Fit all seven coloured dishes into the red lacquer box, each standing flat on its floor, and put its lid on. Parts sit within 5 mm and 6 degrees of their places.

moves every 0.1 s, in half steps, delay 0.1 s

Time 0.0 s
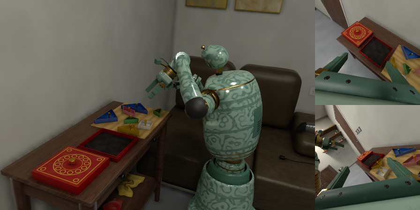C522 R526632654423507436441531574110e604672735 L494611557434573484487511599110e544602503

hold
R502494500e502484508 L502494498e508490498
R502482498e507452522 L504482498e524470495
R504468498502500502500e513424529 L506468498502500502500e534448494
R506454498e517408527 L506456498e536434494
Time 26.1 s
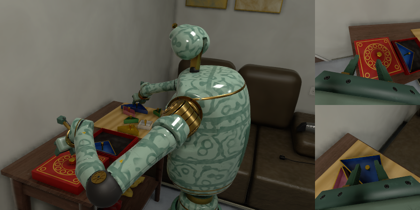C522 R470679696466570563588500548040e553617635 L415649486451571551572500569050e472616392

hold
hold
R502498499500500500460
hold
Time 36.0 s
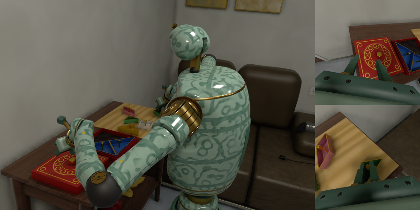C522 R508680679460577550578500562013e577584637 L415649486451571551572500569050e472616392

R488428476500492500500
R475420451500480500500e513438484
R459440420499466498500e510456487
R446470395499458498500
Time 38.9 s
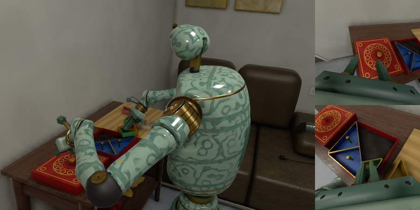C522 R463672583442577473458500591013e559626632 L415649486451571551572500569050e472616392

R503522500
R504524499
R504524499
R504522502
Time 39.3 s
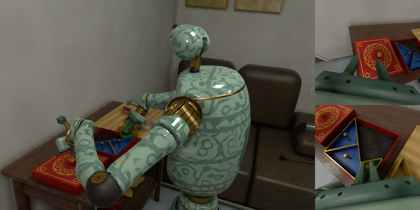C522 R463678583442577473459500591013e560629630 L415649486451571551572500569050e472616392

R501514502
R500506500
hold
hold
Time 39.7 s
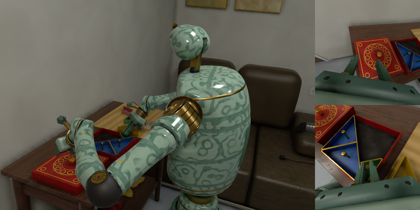C522 R463679583441576473459500591013e560629630 L415649486451571551572500569050e472616392

R500500500500500500500
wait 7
R500500500500500500527
hold
R502502499
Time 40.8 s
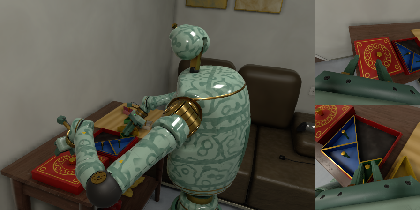C522 R463679584441576473459500591038e560629630 L415649486451571551572500569050e472616392

hold
R502494499
R500474500
R505456506502504499500
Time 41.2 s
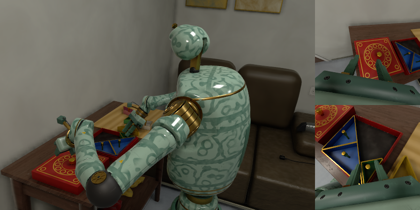C522 R463679583441577473459500591040e561629630 L415649486451571551572500569050e472616392

R521448529502516499500
R540452555500530500500
R558470581500544500500
R568490597500552500500
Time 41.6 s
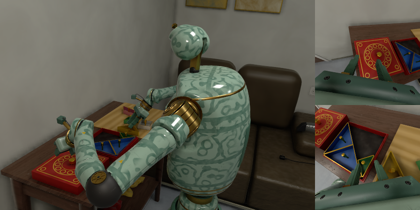C522 R469669592438577483474500597040e565619634 L415649486451571551573500569050e472616392

R572500601501554502500
R572500598501552502500
R571504594500550500500
R567508585500548500500
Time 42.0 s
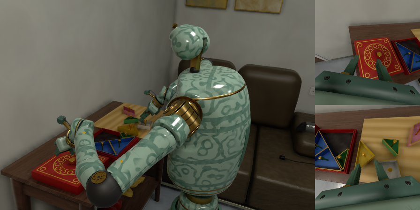C522 R485669614436577509513500599040e573590639 L415649486451571551572500569050e472616392

R549510563500536500500
R529510539500522500500
R515510521500512500500
R507506512500506500500
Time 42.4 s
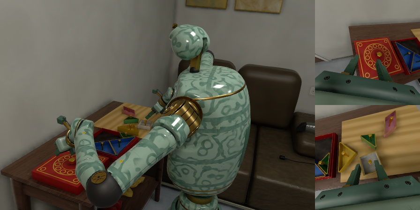C522 R494671625440577522535500594040e573578638 L415649486451571551572500569050e472616392

R505502506
R503500503502502499500
hold
R502500499
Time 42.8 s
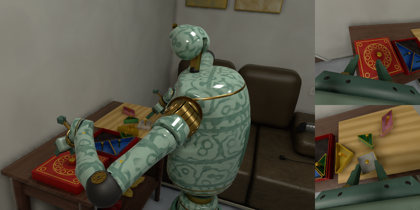C522 R494672627441577524537500593040e573578638 L415649486451571551572500569050e472616392

hold
hold
R498500501
R485508504500500503500
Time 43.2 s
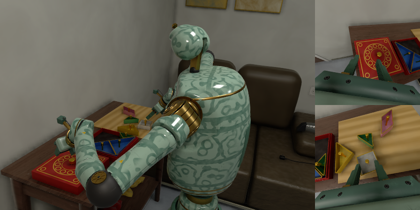C522 R495672627441577524537500593040e573579638 L415649486451571551572500569050e472616392

R474518509
R476528509
R482530507
R490524503
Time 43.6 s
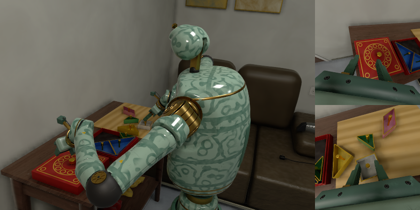C522 R489677628440576524537500593040e573589639 L415649486451571551572500569050e472616392

R497516500
R500508500
hold
hold
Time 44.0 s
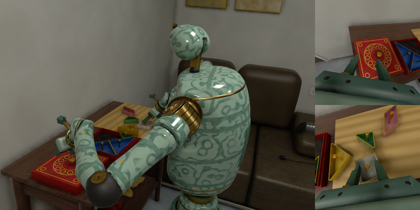C522 R489680628440576524537500593040e574592638 L415649486451571551572500569050e472616392

R502498499500500500460
hold
R500500500
hold
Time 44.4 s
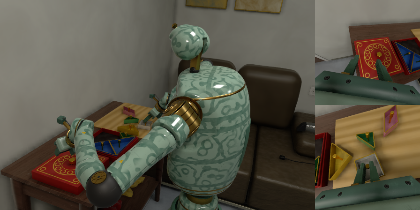C522 R489680628440576524537500593013e574592638 L415649486451571551572500569050e472616392

hold
hold
R500474500
R496448495500498500500
R482424478500492500500
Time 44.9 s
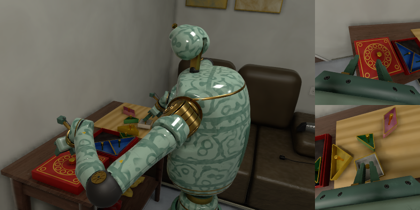C522 R489674628440576523536500593013e573586638 L415649486451571551572500569050e472616392

R464416459500484500500
R440440435500474500500
R423474418500468500500e504646499
R416494409498464501500e491708482
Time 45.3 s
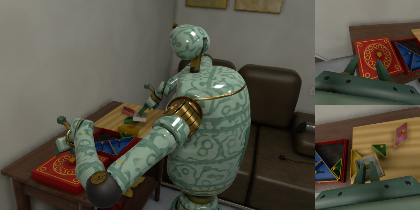C522 R477662615438577513520499598013e573595638 L415649486451571551572500569050e472616392

R411496400498462501500e448688468
R410500395498460501500e414642461
R410500395498460501500
R418512402498462501500
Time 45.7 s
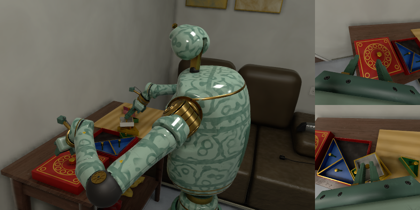C522 R458662593436577494490500600013e557628631 L415649486451571551572500569050e472616392

R428524414500466500500
R456534446500478500500
R484538480
R500530497
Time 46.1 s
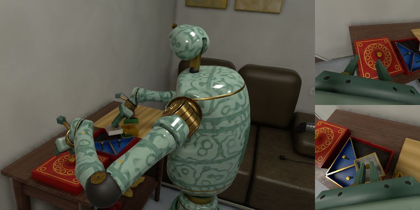C522 R447667581438577483473500596013e545636624 L415649486451571551572500569050e472616392

R504518502
R503510500
hold
hold
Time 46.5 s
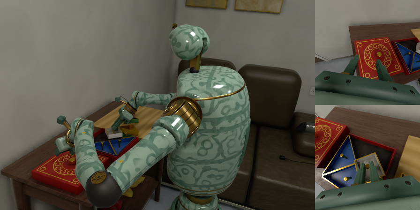C522 R447671581438577483474500596013e545638623 L415649486451571551572500569050e472616392

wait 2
R501500502
R501502502500502500500
R503508500
R503516500
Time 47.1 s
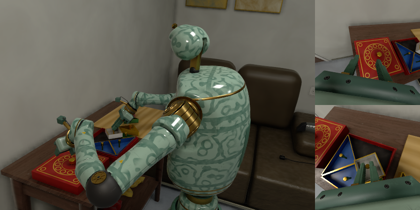C522 R447672581438577484475500597013e546639623 L415649486451571551572500569050e472616392

R503524500
R503526500
R503526500
R503522500
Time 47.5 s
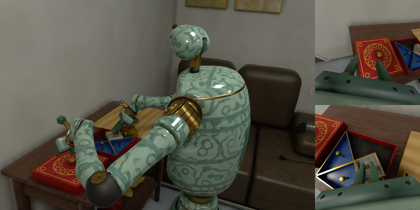C522 R448677581438577484475500597013e547640622 L415649486451571551572500569050e472616392

R503514500
R502506499
hold
R502504499500500500500
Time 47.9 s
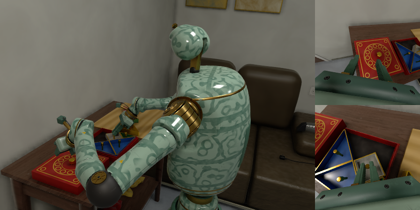C522 R448679581438576484475500597013e548641621 L415649486451571551572500569050e472616392

hold
hold
R500498500
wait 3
R502500499500500500527
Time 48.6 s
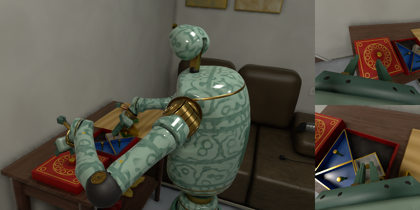C522 R448679581438577484475500597013e548641621 L415649486451571551572500569050e472616392

hold
R502502499
hold
hold
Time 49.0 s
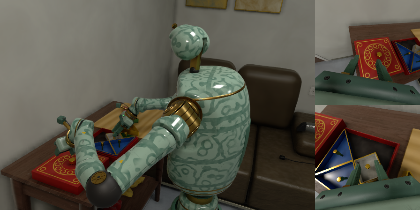C522 R448679581438577484475500597040e548641621 L415649486451571551572500569050e472616392

R501486502
R501464502
R509448521502504499500
R519444549502510496500
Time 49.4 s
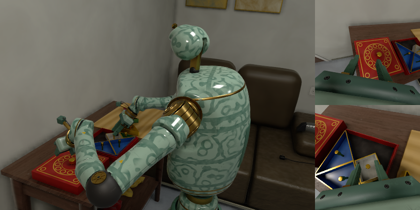C522 R448675582438577484475500597040e547638624 L415649486451571551572500569050e472616392

R530460578501514494500
R539482602501518492500
R545496613501520489500e556440534
R545502616501520489500e554440528
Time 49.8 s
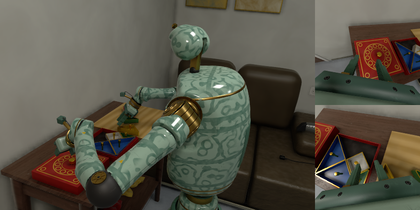C522 R455668600441580492487500599040e557625632 L415649486451571551573500569050e472616392

R545502616501520492500e549436525
R546502614501520492500
R545506610501518492500
R543508604501518492500
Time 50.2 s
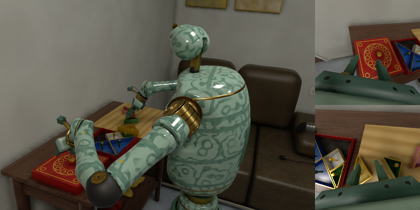C522 R464669622445584499500500600040e565614636 L415649486451571551573500569050e472616392

R533510582501514492500
R520512550501510494500
R511510527500506497500
R507504515
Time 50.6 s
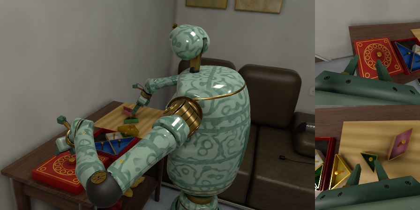C522 R470671639450586505510500599040e569606638 L415649486451571551572500569050e472616392

R503502507
hold
hold
hold
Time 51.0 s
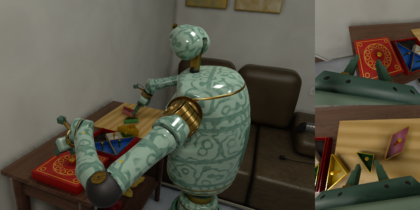C522 R471672642450587505511500599040e569606638 L415649486451571551572500569050e472616392

hold
R486508501500502500500
R470518504
R470526504
R478530502
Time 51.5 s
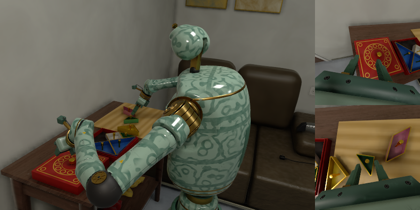C522 R468674642450587506512500599040e566611637 L415649486451571551572500569050e472616392

R490526500
R497518500
hold
hold
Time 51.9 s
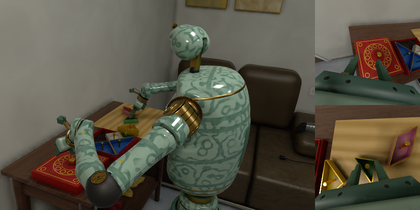C522 R465680642450587506512500599040e563617635 L415649486451571551572500569050e472616392

R500498500
R500500500500500500460
hold
hold
hold
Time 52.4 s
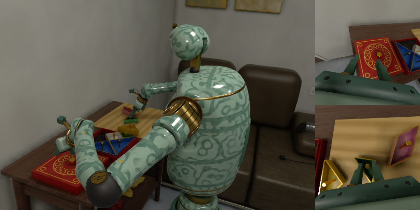C522 R465680642450587506512500599013e563617635 L415649486451571551572500569050e472616392

R500498500
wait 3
R499470498
R498442494500502500500
R491424479500520500500
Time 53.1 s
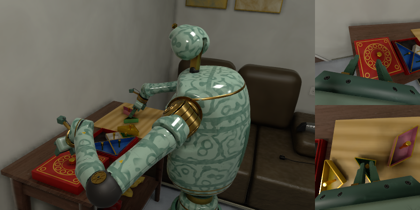C522 R464676642450587506512500599013e564614636 L415649486451571551572500569050e472616392

R481422461500538500500
R473446445500554500500
R468474436500564500500
R467490431500568500500
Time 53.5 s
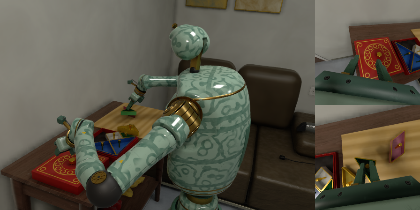C522 R461663635454587518536500593013e559616636 L415649486451571551572500569050e472616392

R469496430500570500500
R470498429500570500500
R469500427502570499500e384546437
R471502426502568499500e386528433
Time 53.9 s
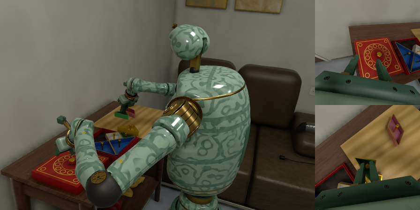C522 R454662618471587540581500558013e531630624 L415649486451571551572500569050e472616392

R471500423500568500500e389486449
R471498423501568502500e387438466
R472498425501568502500e388408467
R472498425498570501500e395402454
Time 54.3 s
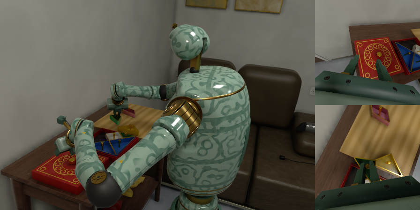C522 R448662604491587549598500518013e513626617 L415649486451571551572500569050e472616392

R474498423498570501500e407412436
R475498422498570501500e420434421
R475502422498568501500
R474512423500566500500
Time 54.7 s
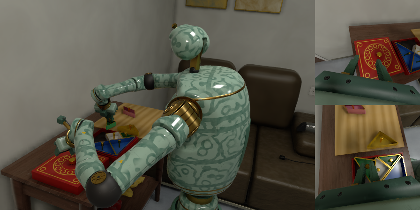C522 R442662588517586547594500466013e492607603 L415649486451571551572500569050e472616392

R475522428501560502500
R484530451500538503500
R495536481498516501500
R500530497
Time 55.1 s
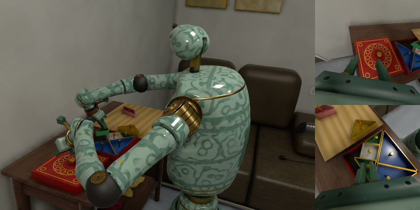C522 R437668573535586536572500430013e483608582 L415649486451571551572500569050e472616392

R500518500500502500500
R502508499
R502502499
R501500502
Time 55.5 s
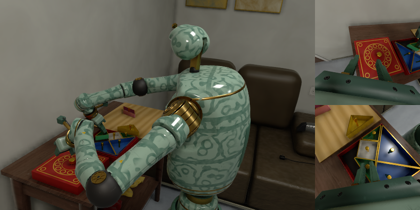C522 R437671572536586535571500429013e483609581 L415649486451571551572500569050e472616392

hold
hold
R500500500
R497502500501502502500
R499508498
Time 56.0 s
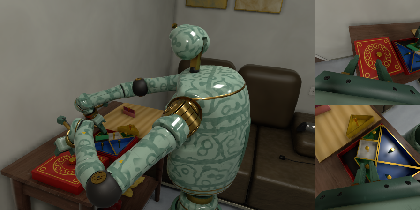C522 R437672573536586535570500429013e483609580 L415649486451571551572500569050e472616392

R502516499500500500500
R503524500
R503526500
R502524499
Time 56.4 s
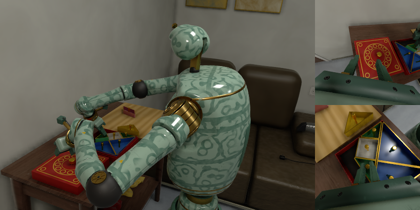C522 R437677573536586535570500429013e483612578 L415649486451571551572500569050e472616392

R503522500
R503514500
R503506500
hold
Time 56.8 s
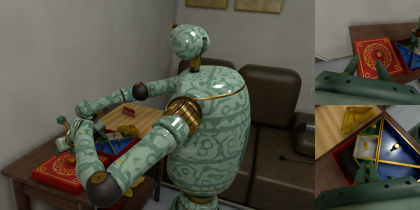C522 R437680573536586535570500429013e484614577 L415649486451571551572500569050e472616392

hold
R500500500
hold
hold
R500500500500500500527
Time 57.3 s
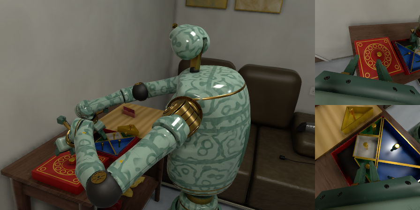C522 R437680573536587535570500429013e484614577 L415649486451571551572500569050e472616392

hold
hold
hold
R502494499
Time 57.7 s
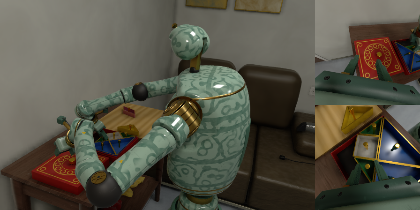C522 R437680573536587535570500429040e484614577 L415649486451571551572500569050e472616392

R503474500
R503454507500498500500
R510448541502490499500
R522454578505482496500
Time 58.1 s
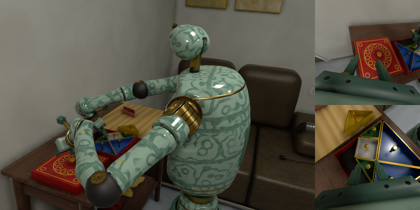C522 R437674574535587536571500430040e484610584 L415649486451571551572500569050e472616392

R529470608508474494500
R531488621508470494500
R535496626508468494500
R534498627508468494500
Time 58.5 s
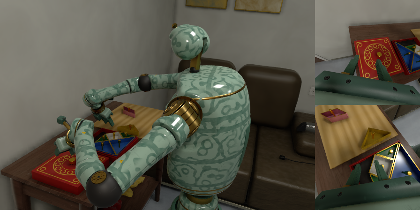C522 R442669594531584545582501443040e490608599 L415649486451571551573500569050e472616392

R534498627509468495500e563520575
R532498626511468494500
R532498626512468496500
R532498626510468497500
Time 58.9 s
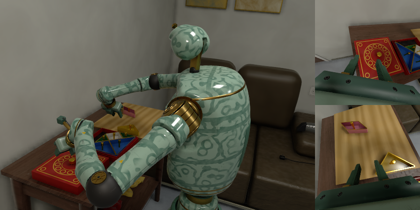C522 R450668625520579558595500468040e508612620 L415649486451571551573500569050e472616392

R532500626509468498500
R531502624510468500500
R530504620510468500500
R527506609510470500500
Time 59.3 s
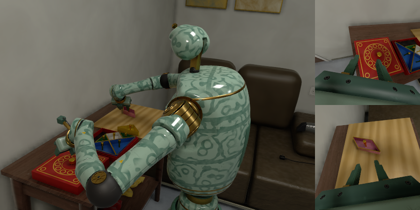C522 R456669649508575566599500488040e521613628 L415649486451571551573500569050e472616392

R519506580507478499500
R511508548504488499500
R505506525503494500500
R503504513501496502500
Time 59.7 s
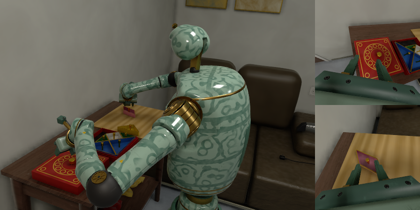C522 R460670667498571570600499504040e531611633 L415649486451571551572500569050e472616392

R503502507
hold
hold
hold
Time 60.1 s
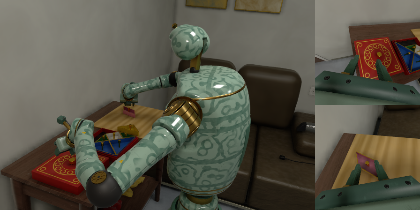C522 R461671669496571571600500505040e532611633 L415649486451571551572500569050e472616392

hold
R499508514500498500500
R497518528
R500526528
R500530518
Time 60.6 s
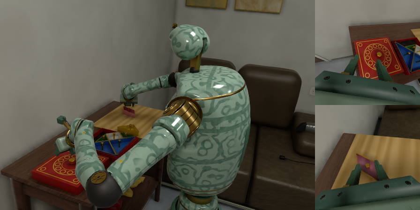C522 R460675673496571571600500506040e531613633 L415649486451571551572500569050e472616392

R499524508
R500516503
hold
hold
